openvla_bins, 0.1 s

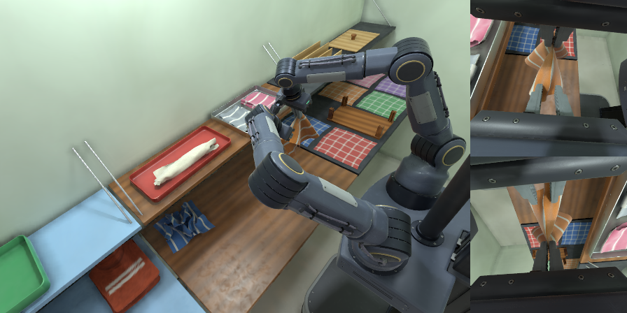R 236 -158 978, 36 43 83, -73 -43 53, 3. L 193 -85 977, 54 13 83, 73 43 -54, 20. Base. Camera 1013, -10 -72 -69

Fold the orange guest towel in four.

128 128 128 128 128 128 2 128 128 128 128 128 128 47 128 128 128
